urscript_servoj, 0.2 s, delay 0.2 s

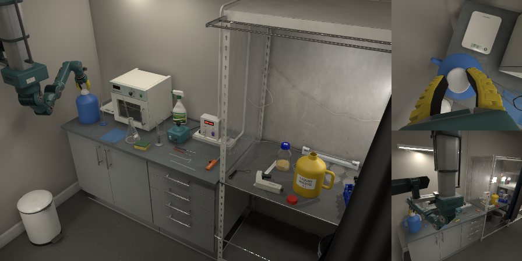R joints 63 39 51 20 3 -89 -7, 245 -582 262, 22 -31 -93, -83 -56 0, 44. Torso joints 337. Base. Camera -1813 1051 1369, 47 -72 -51, -84 -54 -1
servoj([1.0945, 0.6865, 0.8896, 0.3575, 0.0495, -1.5515, -0.1144])
rq_move(132)
set_torso([0.337])
set_base([0.000, 0.000, 0.0000])

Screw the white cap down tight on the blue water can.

servoj([1.0901, 0.6495, 0.8754, 0.3537, 0.0439, -1.5334, -0.0990])
rq_move(144)
set_torso([0.335])
